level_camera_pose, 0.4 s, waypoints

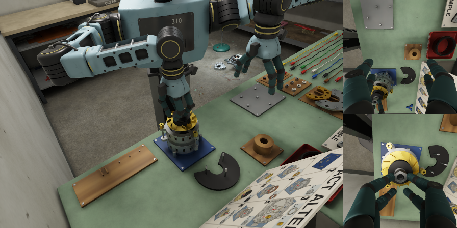R -23 441 523, 0 100 0, 68 0 -73, 21, tips 18 -17 132, 19 21 131, -19 15 131, -19 -15 131. L 225 371 568, 0 100 0, 59 0 -81, 109, tips 19 63 132, 19 -62 132, -19 -63 131, -19 62 131. Base. Camera 611, -6 65 76, 100 9 0
R494610381500600500568500427021t500500500i500500500m500500500r500500500 L556593392500600500559500419109t500500500i500500500m500500500r500500500 B500500500

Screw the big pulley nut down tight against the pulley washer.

R494610381500600500557500418002t500534475i500448455m500455461r500545461 Lm500499500r500501500
